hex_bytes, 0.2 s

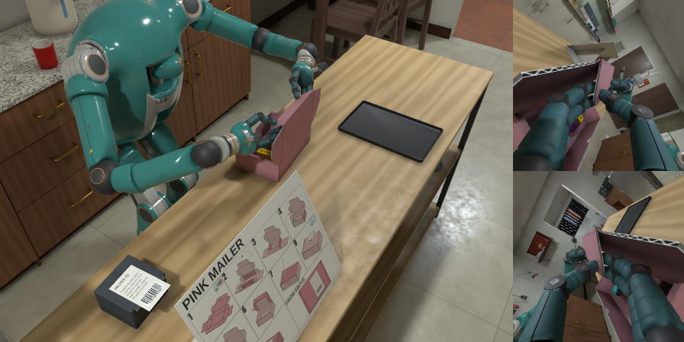R 50 816 1075, 75 11 66, 32 81 -49, 0, tips 0 -7 144, 12 7 146, -12 9 147. L 130 815 1215, -18 9 -98, -58 -82 3, 0, tips 0 8 145, 12 -6 147, -12 -8 147. Base. Camera 995, 0 68 74, 100 0 0

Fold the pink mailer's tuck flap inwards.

81D78A7E17C8773A23FE88007A081F80085181D80086C81E81E8747E08307625F2FEA80086B81D8007A181E80079F81D800800800
